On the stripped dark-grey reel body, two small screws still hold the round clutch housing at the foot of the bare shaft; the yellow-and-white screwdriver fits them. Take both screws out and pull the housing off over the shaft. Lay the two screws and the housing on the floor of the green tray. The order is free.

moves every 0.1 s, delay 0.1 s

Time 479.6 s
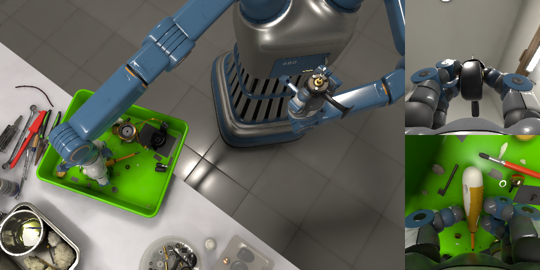C572 R429722300502600499469502595025t500476607i515523609m485523609e481658357 L558648324482402492422519440022t500523615i515478617m485478617e637675352

R500487501t500496500
R502478502t500497500i500502500
R505471505t500498500i500503500m500502500
R510463509500498500500t500498500i500503500m500503500
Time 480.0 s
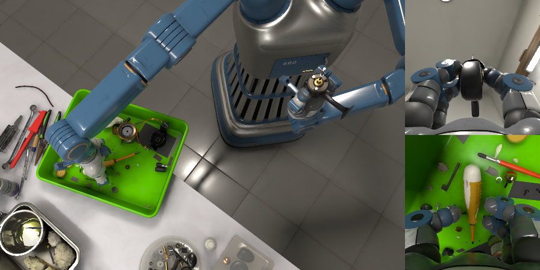C572 R429716301502600499469502595030t500473608i515525609m485525609e482653356 L558648324482402492422519440022t500523615i515478617m485478617e637675352

R515459513499495500500t500498500i500503500
R522457515499487500500
R529457514498479500500 L500499501500500499500
R532458513498474500500e525447517 L500499500
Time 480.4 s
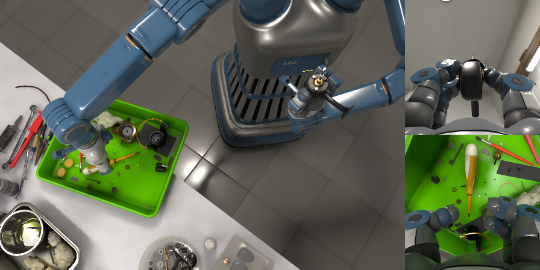C572 R436699306502600498460503591034t500471608i515528610m485528609e490628358 L558648324482402492422519440022t500523615i515478617m485478617e637675352

R532459513498472500500e522454521
R532460513498472500500
R533461513497472500500
R536462512497471499500
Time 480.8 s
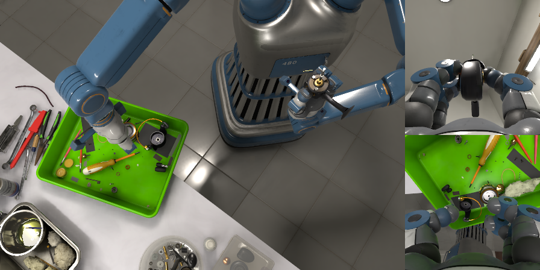C572 R450681311503600494426506568035t500471608i515528610m485528609e500606368 L558648324481402492423520440022t500523615i515478617m485478617e637675352

R537463512498470498500
R537464512498470498500
R538465511498471499500
R540466511498471498500
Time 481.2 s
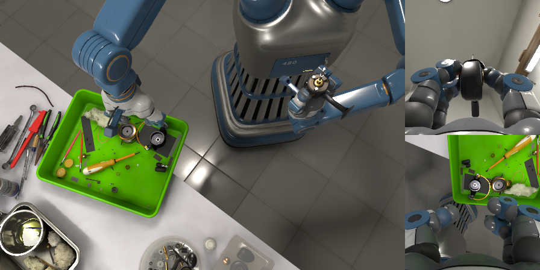C572 R466665316508599492405510528035t500470608i515528610m485528609e505593383 L558648324481402492423520440022t500523615i515478617m485478617e637675352

R542468511498470497500
R543472511499470497500
R545474510499470498500
R546475510499470497500
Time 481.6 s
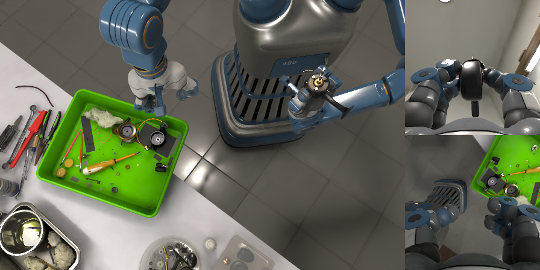C572 R485651322514599494402513483035t500470608i515528610m485528609e506586396 L558648324481402492423520440022t500523615i515478617m485478617e637675352

R546476510499470497500
R547478510500470497500
R549480509500470496500
R549482508501470496500
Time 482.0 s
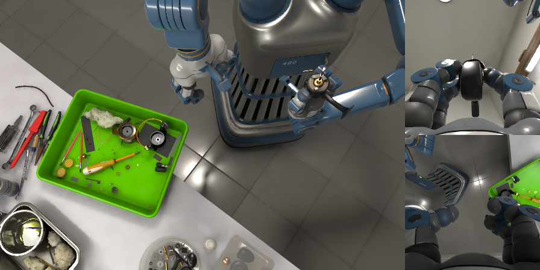C572 R505641326519598500421515441035t500470608i515528610m485528609e507584403 L558648324481402492423520440022t500523615i515478617m485478617e637675352

R549483508501471497500
R550485504501475497500
R550487500500480497500
R545490494500488498500
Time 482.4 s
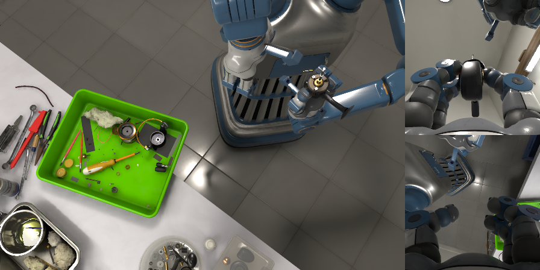C572 R527633329522597510454519413035t500470608i515528610m485528609e510583401 L558648324481402492423520440022t500523615i515478617m485478617e637675352

R539493489
R533495487500499500500
R527496488
R522497491
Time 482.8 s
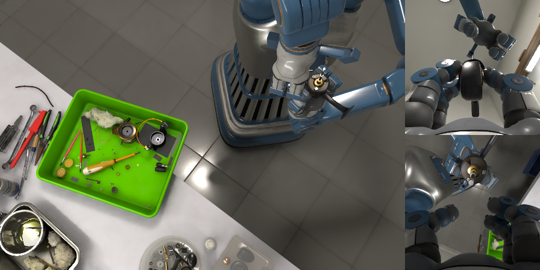C572 R545630325522597512464520409035t500470608i515528610m485528609e517584394 L558648324481402492423520440022t500523615i515478617m485478617e637675352

R518498493
R513498495
R508498497
R504499499
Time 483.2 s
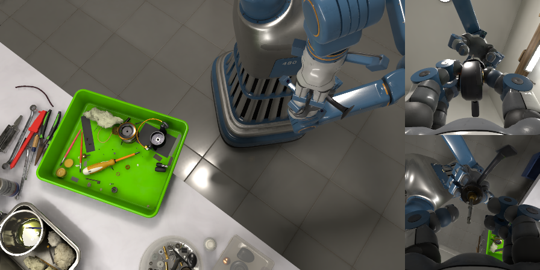C572 R553629321522597512464519409035t500470608i515528610m485528609e521585389 L558648324481402492423520440022t500523615i515478617m485478617e637675352

hold
hold
hold
R500502501t500501500i500499500m500499500
R501505501t500503499i500497499m500498499
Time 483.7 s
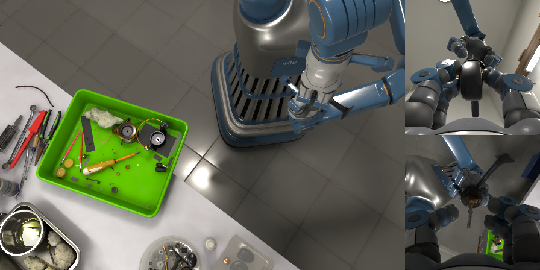C572 R554629321522597512464519409035t500470608i515528610m485528609e522585388 L558648324481402492423520440022t500523615i515478617m485478617e637674352

R502508501t500505500i500495500m500495500
R502509502t500503499i500497499m500497499
R502508502501500501500t500501500i500498500m500499500
R502508502t500502499i500498499m500499499
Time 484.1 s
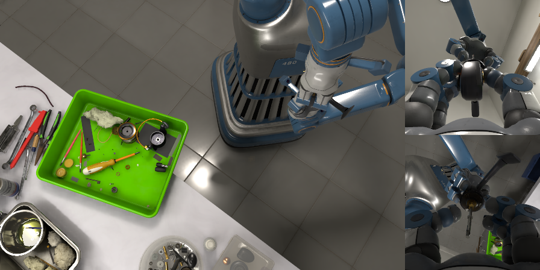C572 R555632321522597512464520409029t500474607i515525609m485525609e522585389 L558648324481402492423520440022t500523615i515478617m485478617e637674352

R502507501t500505498i500496499m500496499
R501505501t500500501i500499500m499500500
R501503501t500502499i500498499m500498499
R501502501t500499501i500501501m500500501
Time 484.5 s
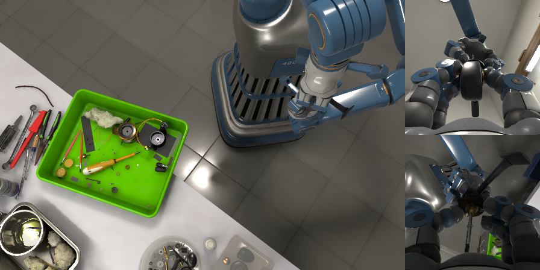C572 R556635321521597513464520409024t500477606i515523609m485523608e522585388 L558648324481402492423520440022t500523615i515478617m485478617e637674352

Rt500499501
hold
hold
R500500500
R500501501
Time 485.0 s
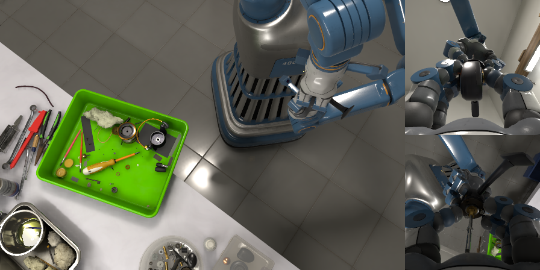C572 R556636322521597513464520409025t500476608i515523609m485523609e522585389 L558648324481402492423520440022t500523615i515478617m485478617e637674352

R500501501
R500501501
hold
hold
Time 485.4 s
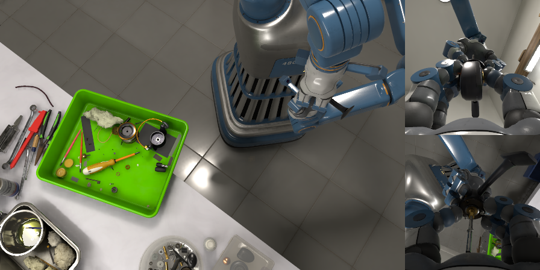C572 R556636322521597513464520409025t500475608i515523609m485523609e522585389 L558648324481402492423520440022t500523615i515478617m485478617e637674352

hold
hold
hold
R500501501
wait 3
Rt500505500i500495500m500495500
hold
Rt500501500i500499500m500499500
Rt500502497i500498498m500499498
Rt500505496i500497497m500498497
